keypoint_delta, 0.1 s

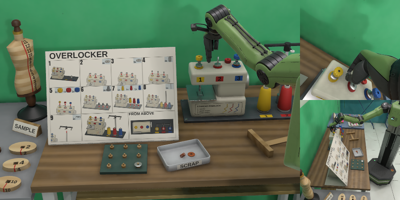R 207 628 1456, 0 100 0, 4 0 100, 0, tips 15 35 124, 16 57 125, 7 44 65, -10 41 57. Base. Camera 856, -1 48 87, 100 3 0

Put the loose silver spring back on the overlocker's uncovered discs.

R512476495500500503501500494t501509497i501491497m500500499r500500500
